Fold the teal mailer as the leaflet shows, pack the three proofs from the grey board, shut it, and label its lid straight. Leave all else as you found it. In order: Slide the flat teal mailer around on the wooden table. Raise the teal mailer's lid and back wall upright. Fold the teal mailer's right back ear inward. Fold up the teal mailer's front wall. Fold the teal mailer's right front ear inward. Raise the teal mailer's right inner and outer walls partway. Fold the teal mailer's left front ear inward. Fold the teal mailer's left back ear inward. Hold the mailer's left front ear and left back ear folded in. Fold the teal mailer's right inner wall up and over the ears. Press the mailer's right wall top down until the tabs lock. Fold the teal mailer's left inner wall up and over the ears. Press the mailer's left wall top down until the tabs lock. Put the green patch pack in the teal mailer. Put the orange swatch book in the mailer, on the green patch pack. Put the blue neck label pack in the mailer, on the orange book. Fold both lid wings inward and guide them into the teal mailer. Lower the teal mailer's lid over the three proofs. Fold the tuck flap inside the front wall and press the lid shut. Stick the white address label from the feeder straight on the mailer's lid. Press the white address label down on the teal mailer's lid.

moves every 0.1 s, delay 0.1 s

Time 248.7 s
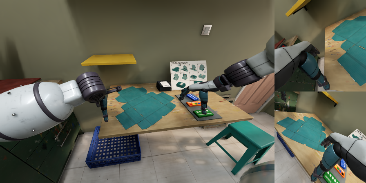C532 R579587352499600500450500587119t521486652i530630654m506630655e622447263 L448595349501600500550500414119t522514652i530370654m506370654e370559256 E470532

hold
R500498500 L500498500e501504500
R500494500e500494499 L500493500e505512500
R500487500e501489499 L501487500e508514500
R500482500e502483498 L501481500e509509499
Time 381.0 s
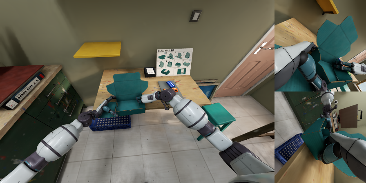C547 R513660374482578560402491482023t523557651i530605656m505597654e619631263 L457660359596525513514500401119t521535639i530349638m506350640e365626224 E496547

hold
Rm501498500
hold
Rt501505498
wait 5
Rm501499499
Lt500499501
L502500500
Rt501506498m500498500
L502499500t500498501
L503498499m500501501
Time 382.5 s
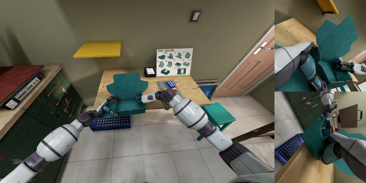C547 R513660374482578560402491482023t523557650i530605656m506597654e619631263 L457660359596525513514500401119t521535639i530349638m506350640e365626224 E496547

hold
Rm500498500
hold
hold
L502500500i500502502
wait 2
Ri500498499
Li500503501
Ri500498500m499499500
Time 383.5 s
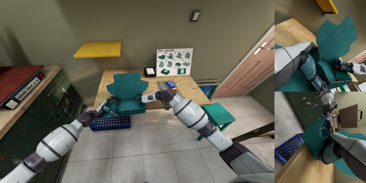C547 R513660374482578560402491482023t523557651i530604655m506596654e619631263 L458660359596524514514500401119t521535639i530349639m506351641e364626224 E496547

Ri500498500
hold
hold
Ri500498500
Rm501499500
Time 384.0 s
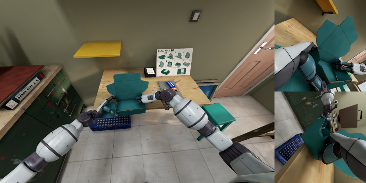C547 R513660374482578560402491482022t523557651i530603655m505596654e619631263 L458660359596524514514500401119t521535639i529350639m506351641e364626224 E496547

hold
hold
Ri499498500
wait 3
Rt502506498i500498501
hold
hold
Ri501498500
hold
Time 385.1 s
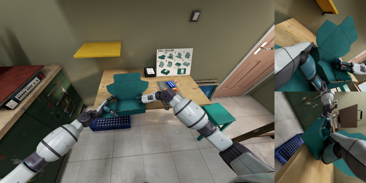C547 R513660374482578560402491482022t523557651i529602656m505596654e619631263 L458660359596524514514500401119t521535639i529350639m506351641e364626224 E496547

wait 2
Ri500499499
Rm500500501
hold
Rm500501500
Rm500500499
hold
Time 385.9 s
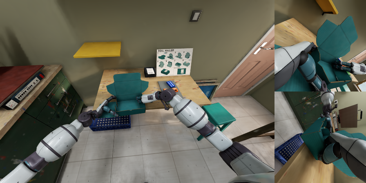C547 R513660374482578560402491482022t523557651i529602655m506597655e619631263 L458660359596524514514500401119t521535639i529350639m506351641e364626224 E496547

Rt501506498
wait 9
Ri500499501
hold
hold
hold
hold
hold
Rt501505497
Ri500499499
hold
hold
Rt501506498 Lt501497502
hold
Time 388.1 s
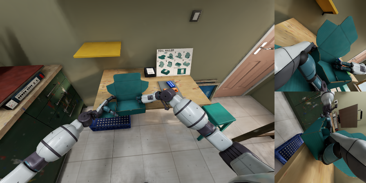C547 R513660374482578560402491482022t523557650i529602655m506597654e619631263 L458660359596524514514500401119t521535639i529350639m506351641e364626224 E496547

hold
L501500500
hold
Ri500498500
Rt502509498i500495500m500497500 Lt500499501i501503502m500501501
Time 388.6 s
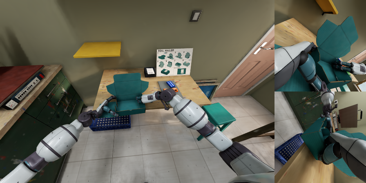C547 R513660374482578560402491482022t523557650i529602655m506597654e619631263 L458660359596524514514500401119t521533641i529350639m506351641e364626224 E496547

Rt501506498i500498500m500499500 Lt500498501
R499500500 Lm500502501
Rm500501500 Li500503502
Rt501505498i500500501
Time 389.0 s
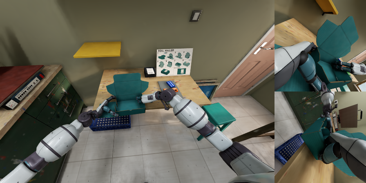C547 R513660374482578560402491482020t523558650i529601655m506596654e619631263 L458660359596524514514500401119t521533641i530350639m506352642e364626224 E496547

Rt501504498
Li500503502
Ri500499500
hold
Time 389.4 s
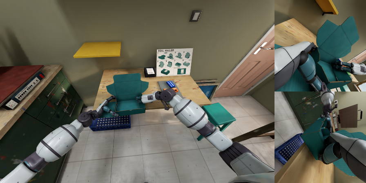C547 R513660374482578560402491482022t523557650i529602656m506597654e619631263 L458660359596524514514500401119t521532641i529351640m506352642e364626224 E496547

Li501504502m500501501
Rt501504499 Lt500498501
hold
Ri500499499
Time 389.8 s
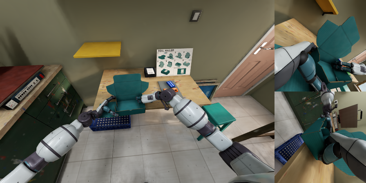C547 R513660374482578560402491482022t523557650i529602656m506597654e619631263 L458660359596524514515500401119t521532641i530352640m506353643e364626224 E496547

hold
Rt501504498
Lt501497502
Rt501503498 Lt501496502i500503502m500501500
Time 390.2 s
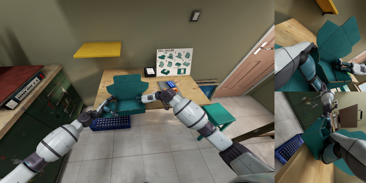C547 R513660374482578560402491482022t523557650i529603655m506597654e619631263 L458660359596524514514500401119t521532641i530352641m506353643e364626224 E496547

hold
Lt501495502i500504502
Rt501504499 Li500504502m500502501
Lt500495503m500503502
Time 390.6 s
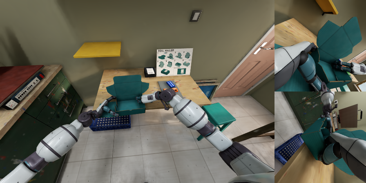C547 R513660374482578560402491482023t523556650i529602655m506597654e619631263 L458660359596524514514500401119t521531642i530353641m506353643e364626224 E496547

Lt500495503i500504503m500504502
Ri500499501 Lt500494503i500505503m500504502
Lt501493503m500505502
Rt500504499 Lt501492503i500506503
Lt501491504i500507503m500506502
Lt501490504
Li500508504m500507503
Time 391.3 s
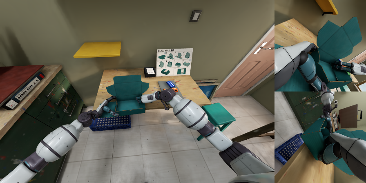C547 R513660374482578560402491482023t523556651i529603656m506597654e619631263 L458660359596524514515501401119t521529642i530354642m506355644e364626224 E496547

Lt501489505
hold
Ri500498499 Lt500488505i500508504m500508502
hold
Rt500505498 Lt500487505i500509504m500509502
hold
Lt501486506i499510505m500510503
hold
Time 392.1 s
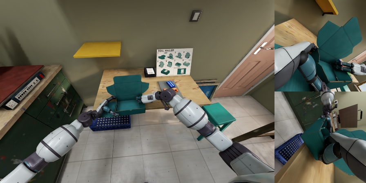C547 R513660374482578560402491482023t523556651i529602655m506597654e619631263 L457659359596524515515501401119t521528643i529354643m505356645e364626224 E496547

Ri501499500 Lt501484506i500511504m500511503
hold
Lt500482506i500512504m501512503
Rt501504498
Ri500498501 Lt500481507m501513503
hold
Lt500480507i500512505m500514503
hold
Rt501505498m500499500 Lt501478508i500513506m500515504
Rm500498500
Lt501477508i500514506m500516504
Ri499499499m500498500
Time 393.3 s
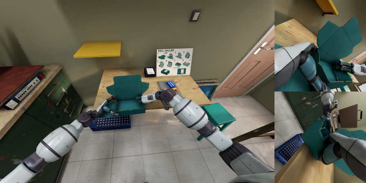C547 R513660374482578560402491482023t523556650i530602656m506596654e619631263 L457659359596525515515501401119t521528643i529355643m506356646e364626224 E496547

Lt501475508i500515506m500517504
Rm500498500
Rt501506498i500499500
hold
R499500500
R498500500
R497500500500500499500m500498499 Li500515505m500518504
R496499500m500498499
R494499500501500498500
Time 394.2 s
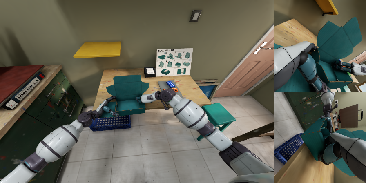C547 R513660374482578560402492482023t523555651i529602655m505595654e619631263 L457659359596525515515501401119t521527643i529356643m505356646e364626224 E496547

R493499499m500498500
R493499499501500498500t500508497i501500500
R493499499
R492499499501500498500t500511496i500501500
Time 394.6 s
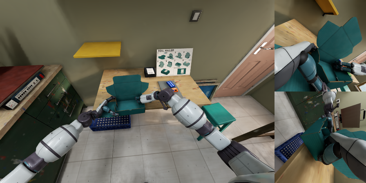C547 R512660374485577561402495482024t523553652i529602655m505593654e618631264 L457659359596525515516501401119t521527643i529356643m505356646e364626223 E496547

R492498499m500501500 Lt499476508i500514506m501519505
R492498499501501499500t501514495i500499500
R491498499501501499500t501515495
R491498498501500498500t501517494i500497500m500499500
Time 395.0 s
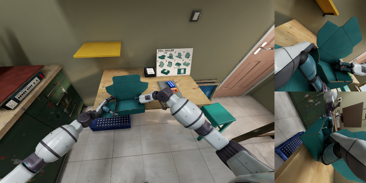C547 R510659374488577563401498483027t523550653i529602655m505594654e616632265 L456660359596525516516501401119t520527644i529356643m505356646e364625223 E496547

R490497498t501519493m500498500
R491497499500500499500t501521492i500497500m500497500
R492498498t502523492i500497500 Lt502468509i501521507m501511501
Rt502524491i500497500
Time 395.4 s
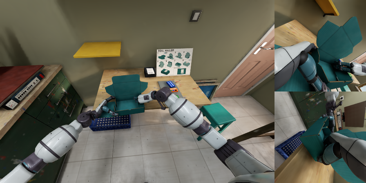C547 R509659374490577563401501484027t522548654i529599655m505592654e615632266 L456659360595525516517501401119t520527644i528356643m505356646e364625223 E496547

Rt502525490i500497500
Rt502527489
Rt502528488i500498500
Rt502529488i500498500
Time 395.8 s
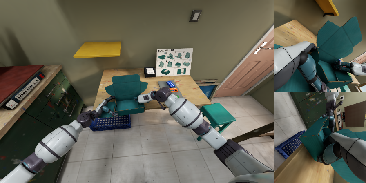C547 R509659374490577563401501484025t522548654i529596655m505591654e615632266 L456659359596525516517500401119t520526644i529356643m505355645e364626223 E496547

Rt503530487i500497500
Rt503530486
Rt503531485
Rt503532485i500497499
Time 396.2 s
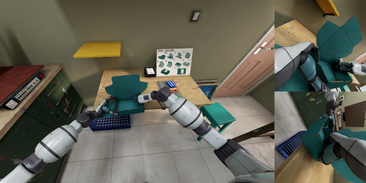C547 R509659374490577563401501484023t522550653i530596655m505591654e615632266 L456659359596524516517500401119t519526643i529356643m505355645e364626223 E496547

hold
Rt503532485
hold
Rt504532484i500496500
hold
Rt504532484
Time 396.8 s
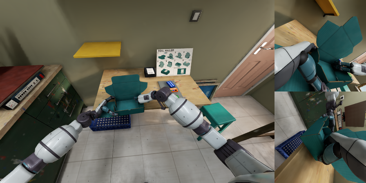C547 R509659374491577563401501484022t522552652i530596655m505591654e615632266 L455659359596524516517500401119t519526643i529356642m505355645e364626222 E496547

hold
Rt504532483i499495499
hold
Rt504533483
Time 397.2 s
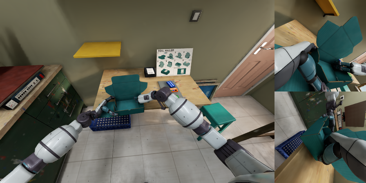C547 R509659374491577563401501484020t522552652i529595655m505591654e615632266 L455659359596524516517500401119t519526643i529356642m505355645e364626222 E496547

hold
Ri500495500
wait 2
Ri501495500
hold
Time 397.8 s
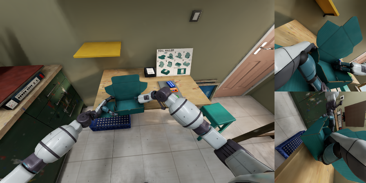C547 R509659374491577563401501484020t522553652i529595655m505591654e615632266 L455659359596524516516500401119t519526643i529356642m505355645e364626222 E496547

hold
Ri500496500
hold
hold
hold
Ri500497499
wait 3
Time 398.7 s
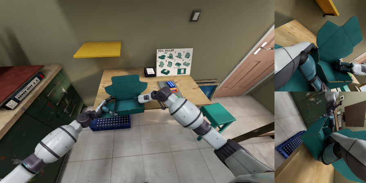C547 R509659374490577563401501484020t522553652i530595655m505591654e615632266 L455659359596524516516500401119t519526643i529356642m505355645e364626222 E496547

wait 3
Rt504533482i499497499
hold
Ri499497500
hold
Rt504532483
Ri500496500
hold
hold
Ri501496500
hold
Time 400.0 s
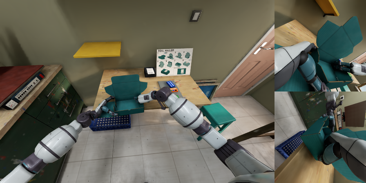C547 R509659374490577563401501484019t522553652i529595655m505591654e615632266 L455659359596524516516500401119t519526643i529356642m505355645e364626222 E496547

hold
hold
Ri500496499
Rt504531484
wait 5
R492499497t502525488i500497500m500501501
R494501498t499500500i500499500m500497501
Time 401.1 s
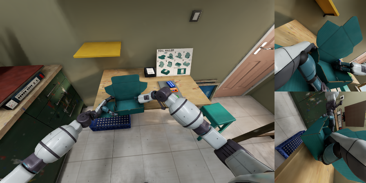C547 R509659374491577563401501484019t522553652i530595654m505591654e615632266 L455659359596524516516500401119t519526643i529356642m505355645e364626222 E496547

R497504499t499495501i501500500m500496500
R501505500t499496501m500495500
R504507501t500499500m500495500
R504506502500499501500i499500500m500495500
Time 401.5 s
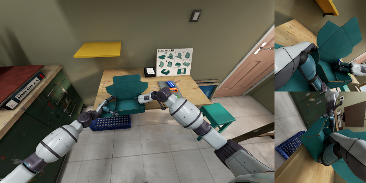C547 R510660374490577563401500483026t521545654i530595655m506588654e616632266 L457660359596524516516500401119t520526644i529355642m506355644e364626223 E496547

R504504502500498502500t501507498i499496500m500499500
R504503502500498502500t503521492i499487498m501495498
R504502502500498502500t504533485i500479495m501491496
R503501501500498502500t505534484i500479495m501488496
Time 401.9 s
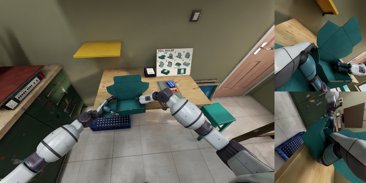C547 R511662374487577563402498481021t521547653i530592654m506586654e617632265 L458660359596524515515500401119t521526644i530355642m506355644e364626224 E496547

R501500500500498503500m500490496
R499498499499498503500t504526488m500491497
hold
R499497500499498502500m500491497
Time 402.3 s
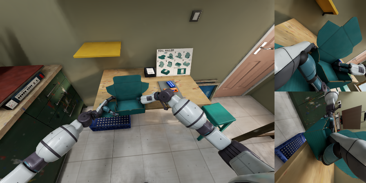C547 R512662375482577562402495479004t521556650i530581652m506580652e619631264 L457660359596524514515500401119t520526644i530355642m506355645e364626223 E496547

R499497500500498503500i500489497m500490497
R499497500500498503500 Lt500470509
R499497500499498503500
R499497500499498503500
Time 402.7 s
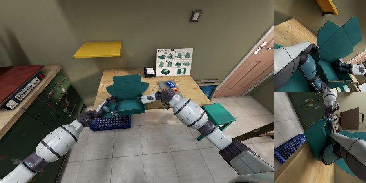C547 R513662375479576561403492476004t521556650i530581653m506580653e619630265 L457659359596524514515500401119t520526644i530355642m506355645e364626223 E496547

R499497500500498503500
R499498500500498503500
R498497500499499503500
R498498500499499502500
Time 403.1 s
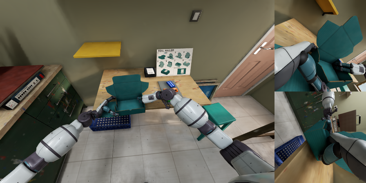C547 R513661375474576560404488474004t521557650i530581653m506581653e620630265 L457659359596524514515500401119t520526644i530355642m506355645e364626223 E496547

Rt505523489i499488496m500489495
hold
R498498499
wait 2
L502501500t501477507i499516506m500509502
Lt500493503i500505503m500503501
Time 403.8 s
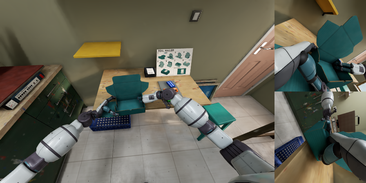C547 R513661375473576559405487473004t521557650i530581653m506581653e620629265 L457659359596524514515500401119t520526644i530355642m506355645e364626223 E496547

L501500500t499500500i500499500m500499500
Lt499501499m500499499
L501500500i500500499
Lt499501499m500500498
Lt500503499i500499498m500498497
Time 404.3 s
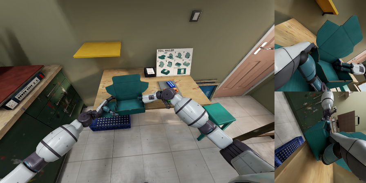C547 R513661375473576559405487473003t520557650i530581653m505581653e620629265 L457659359596524514514500401119t520528642i530352641m506353643e364626224 E496547

Rt505522490m501488495 Lt500509494i500493493m500493493
Rt506523490i500486496m501486495 Lt502511490i500488489m500489490
Lt503511487i500489491m500489491
Lt503506491i500494496
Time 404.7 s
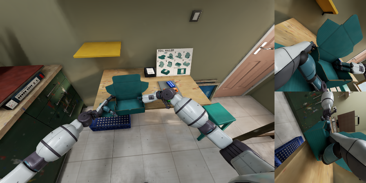C547 R513661375473576559405487473003t521557650i530581653m506581654e620630265 L457659359596525513514500401119t520540634i530343632m506344635e364626224 E496547

L500500501t504505494i500499500
L498500501t504505494
L496500500t505505494
L493500499t504505494
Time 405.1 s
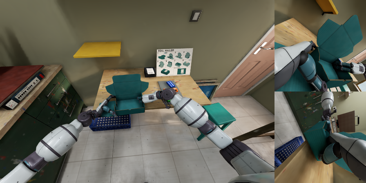C547 R512661375473576559405487473003t521558650i530581653m506581654e620630265 L457659359596525513514500401119t520542631i530340630m506340631e364626224 E496547

L489500498t502504496
L484499497t500502498
L480498495t500501499e494495491
Rt505522490m500486493 L475497494e492493489
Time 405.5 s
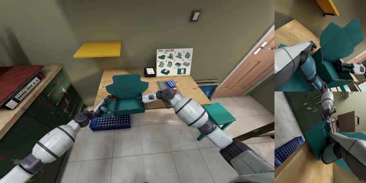C547 R512661375473576559405487473003t521558650i530581653m506581654e620630265 L451659358596525513514500401119t521544630i530340631m506340631e363625221 E496547

L473497493
L482498496
hold
L501500500
